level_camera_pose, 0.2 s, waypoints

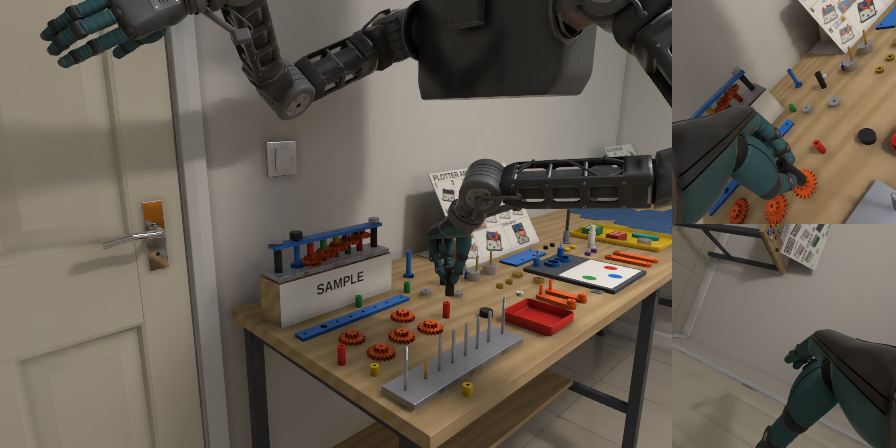R -322 -84 663, -87 44 21, -16 15 -98, 96, tips 15 -12 123, 21 106 124, 4 106 125, -13 107 122. L 223 320 890, -1 100 1, 35 1 -94, 10, tips 15 -33 124, 24 -59 126, 6 -58 125, -10 -43 56. Base. Camera 451, 0 23 97, 100 2 0
R420479416413544521484515402096t500500500i500500500m500500500r500500500 L556580472499600501535501406010t500500500i500500500m500500500r500500500 B500500500

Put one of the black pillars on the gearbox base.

L568577469500600501535501406000t501493498i499505499m500504499r500501500
